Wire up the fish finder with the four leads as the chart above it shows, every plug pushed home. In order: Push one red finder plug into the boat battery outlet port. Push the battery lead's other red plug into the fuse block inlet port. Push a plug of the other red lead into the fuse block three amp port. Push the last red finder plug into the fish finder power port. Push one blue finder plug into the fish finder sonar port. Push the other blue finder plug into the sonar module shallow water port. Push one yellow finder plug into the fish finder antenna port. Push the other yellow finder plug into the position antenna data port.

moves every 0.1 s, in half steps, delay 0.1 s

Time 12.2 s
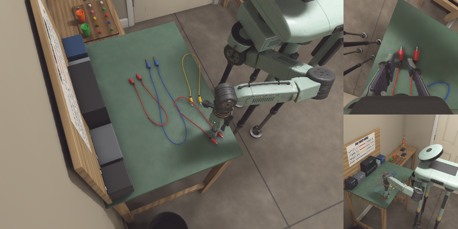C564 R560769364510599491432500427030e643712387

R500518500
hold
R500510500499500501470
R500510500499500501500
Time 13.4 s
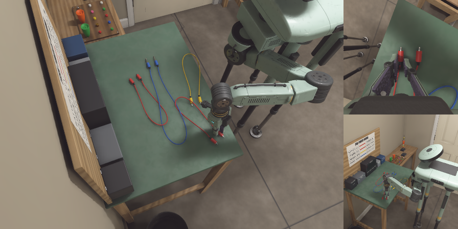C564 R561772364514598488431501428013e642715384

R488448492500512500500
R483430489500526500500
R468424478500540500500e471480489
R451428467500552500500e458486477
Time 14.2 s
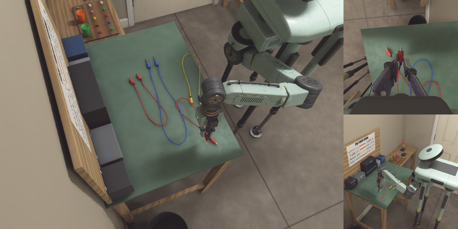C564 R542751352505599484403501476013e628711377

R414500443497558503500e430520464
R411502443497558503500e428518468
R411502443499560501500e424518472
R411502443497560500500e419518475
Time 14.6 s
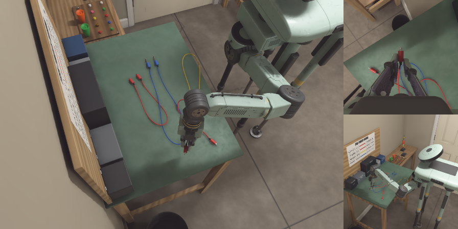C564 R523750339497599484402500520013e612715369

R411502443497560500500e419516481
R412502444499560501500e419514486
R412508444499560501500e415516491
R418518447497558503500e418520494
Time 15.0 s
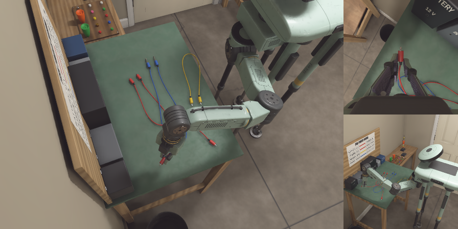C564 R503751327490599487421500561013e593718364

R430530458497558503500e432526496
R444542469499558501500e446526498
R464542480497546500500e466524498
R480534489496532502500
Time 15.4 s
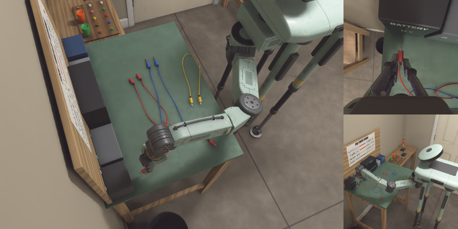C564 R489758319485599493453499588013e577723364

R489524495499518501500
R494514497
hold
hold
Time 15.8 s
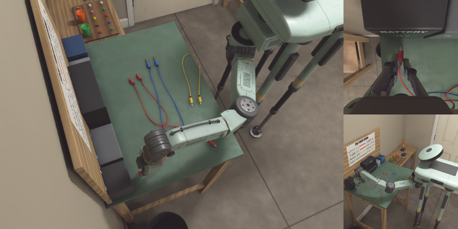C564 R487762318484598493463500593013e574727363

R500500500
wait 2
R490500499
R480500498
R480502498
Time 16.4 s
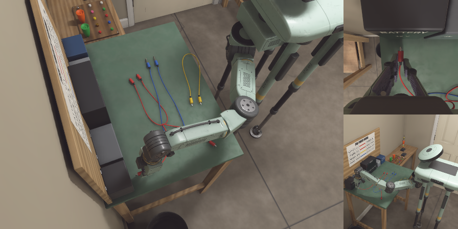C564 R486762318483598494463500593013e573727363

R487500496
R490500496
R494500497
R493500496
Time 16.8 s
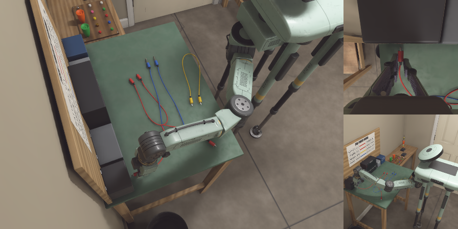C564 R483762317484598494463500593013e569727364

R490500496
R490500496
R490500496
R489500495
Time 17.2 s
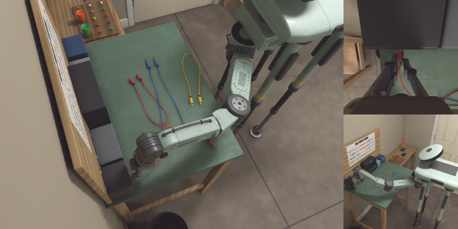C564 R481762317484598494463500593013e566727365

R487500493
R486500495
R484500493497498503500
hold
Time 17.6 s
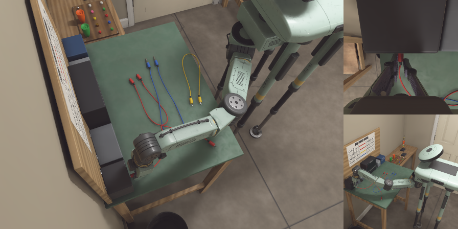C564 R480762316485599495464500593013e563726366

R491500495
hold
hold
R497500497499500501500
R503500500
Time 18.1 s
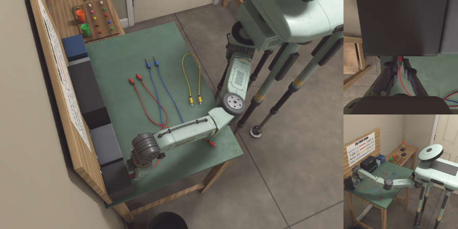C564 R479762316485599494463500593013e562726366

R504500501
hold
hold
R503500500501500499517
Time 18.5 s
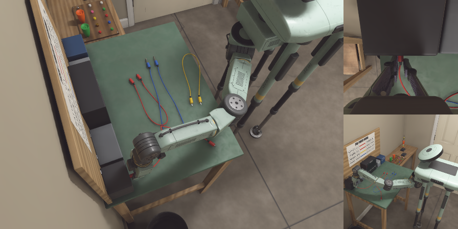C564 R479762316484598493463500593013e564727365

hold
hold
hold
hold
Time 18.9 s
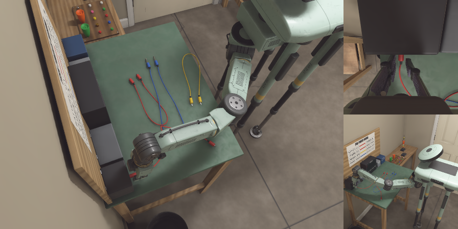C564 R480762316484599494463500593029e564727365

hold
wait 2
R504486501
R509470503500498500500
R519454509500488500500e517472502
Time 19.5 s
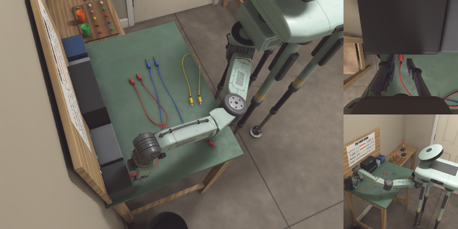C564 R480761316484599494463500593030e564726365

R532448516501476499500e531466502
R554456524503462497500e554472496
R570470534503450497500e572478491
R580484538503446497500e585486492
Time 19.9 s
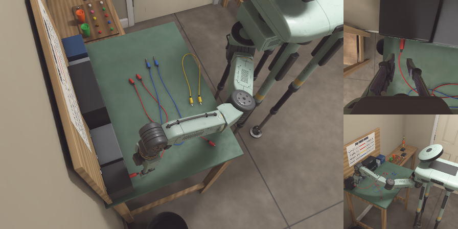C564 R488751320487599492447500585030e571720365

R583494540504446496500e583492497
R584502542507446496500e579494501
R582502542506446497500e578494505
R582502542506446497500e575494508
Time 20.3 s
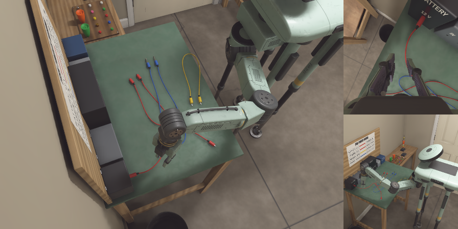C564 R505749328493599489418500557030e590718364

R582502542507446498500e574492512
R583502540507446498500e577492518
R583502540507444498500e574492521
R582502542507444498500e573494525
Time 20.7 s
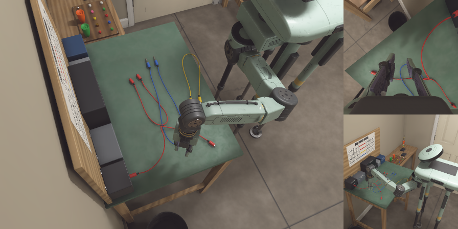C564 R523750337498600490402500519030e608716367

R582504542507446498500e574496529
R582512542506446500500e577500532
R576522539507446501500e573504534
R562534531507446501500e562508531
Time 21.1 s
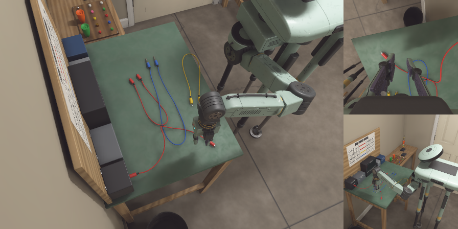C564 R542751346501600493403500477030e625715374

R546540522506446503500e547508526
R530536515506446503500
R520528511504446501500
R511520505504456501500
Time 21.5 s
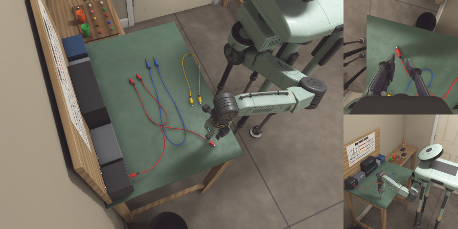C564 R552759352501600498420499440030e636716379

R504512501503470503500
R501506501501484501500
R501502501
hold
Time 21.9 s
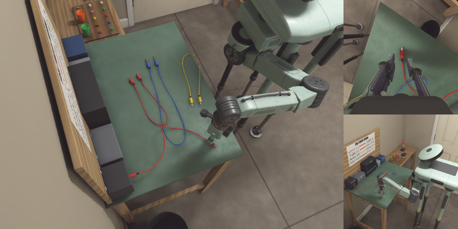C564 R554762352500600500437500422030e638717381

hold
hold
R496520499
R491538497e497510494
R493542496
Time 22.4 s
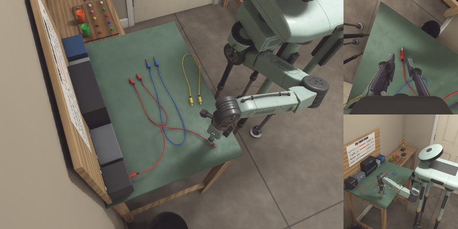C564 R554763352500600500437500422030e638717381

R499534499
R500526500
R500516500
R500508500
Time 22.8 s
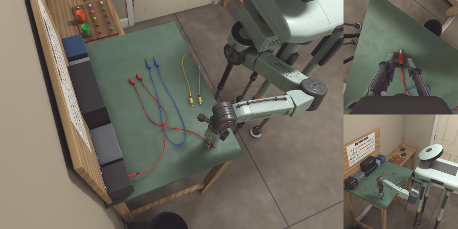C564 R553771352500600500437500422030e638720380

hold
R500500500500498500500
R500500500500498500470
hold
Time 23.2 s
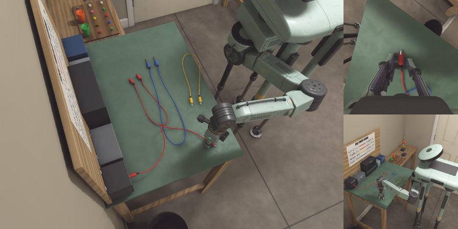C564 R553772352500600500438500422030e638721379

hold
hold
hold
hold
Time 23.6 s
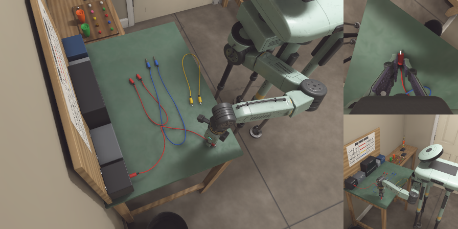C564 R553772352500600500438500422013e638721379

hold
hold
R497486500
R493472499500502500500
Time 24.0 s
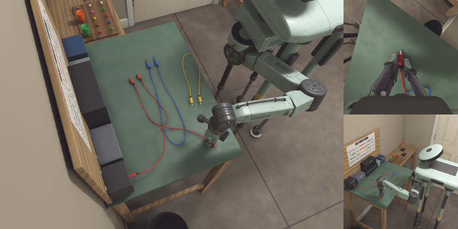C564 R553772352500600500438500422013e638721379

R487456499500512500500
R483444498500524500500
R470434496500538500500e466476487
R456436494500550500500e451478479
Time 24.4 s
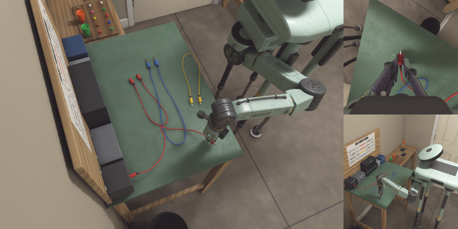C564 R550763352500600500431500428012e635718378

R438450490500556500500e434482470
R426470488500554500500
R419488486499554499500
R416498486499554501500
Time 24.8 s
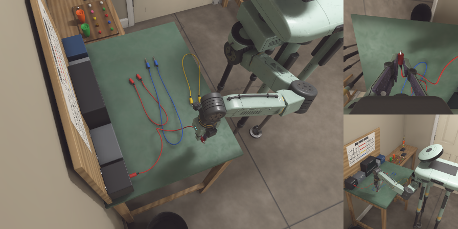C564 R538752350500600501408500460013e622714373

R416502486499554501500
R415500488499556501500e416504478
R416500486499554501500e420502485
R416500486499554501500e418504488
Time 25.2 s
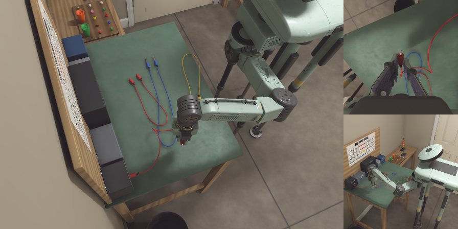C564 R519752347500600501400500501013e603716366

R416502486499554501500e412506491
R416502486499552501500e412506496
R416502486499554501500e415508502
R416504486499554501500e412504508
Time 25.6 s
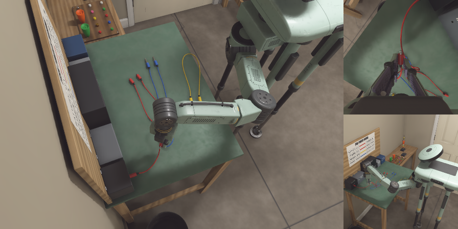C564 R500752344501600501409500541013e584718364

R418512485499554501500e414506512
R422520484496554502500
R436532486497554503500
R454538487499552501500
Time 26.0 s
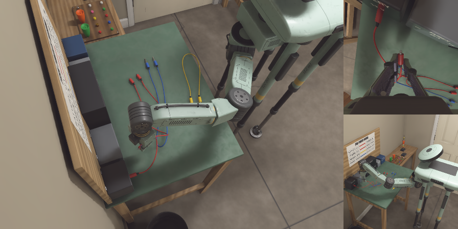C564 R482754341501600501434500575013e564719367

R471536489499544501500
R483528492499532501500
R491518495499516501500
R496512499
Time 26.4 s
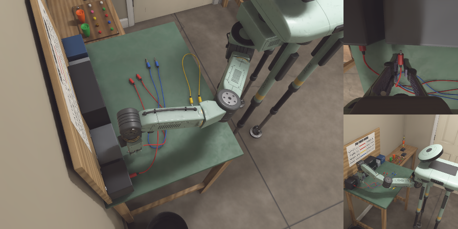C564 R475761339500600500461500592013e557724368

hold
hold
R499500499
hold
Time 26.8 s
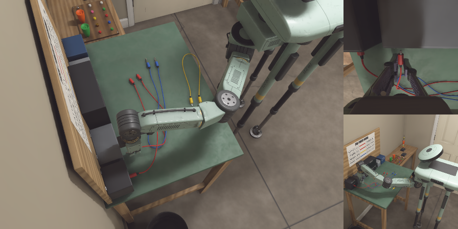C564 R475763339500600500463500593013e557725368

R500500500
hold
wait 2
R494500497
R489500495
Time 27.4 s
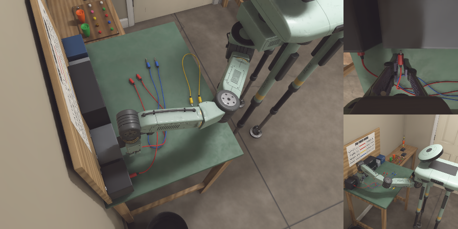C564 R474763339500600500463500593013e557725368

R489500495500502500500
R491500497
R491500497
R490500496e489494506
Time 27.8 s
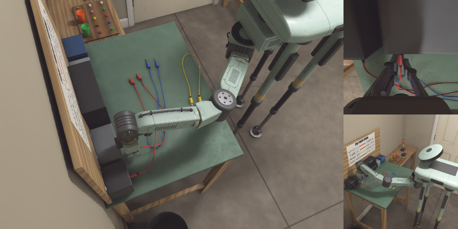C564 R472763338500600500464500593013e554725369

R489500495e485492507
R486498495
R484498493
R481500493
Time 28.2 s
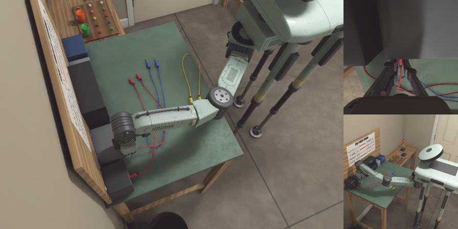C564 R470763337501600501464500593013e551724371

hold
hold
hold
R497500500499500501500
